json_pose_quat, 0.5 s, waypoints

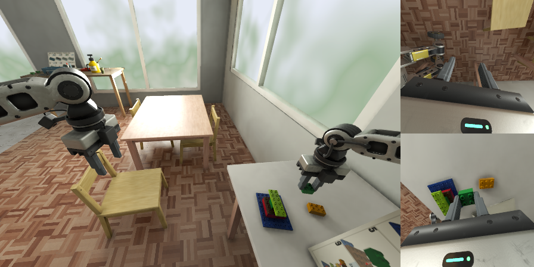R 469 -323 857, 1 0 -100, -5 -100 0, 30. L 383 292 993, 1 0 -100, 100 -5 1, 55. Base. Camera 128 10 1283, 82 9 -57, 11 -99 0
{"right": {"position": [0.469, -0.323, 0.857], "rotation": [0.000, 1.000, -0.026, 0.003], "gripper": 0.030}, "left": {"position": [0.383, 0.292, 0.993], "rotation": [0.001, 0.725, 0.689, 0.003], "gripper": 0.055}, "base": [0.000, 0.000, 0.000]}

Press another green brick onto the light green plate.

{"right": {"position": [0.441, -0.237, 0.846], "rotation": [-0.002, 1.000, -0.025, 0.001], "gripper": 0.001}, "left": {"position": [0.382, 0.292, 0.993]}}
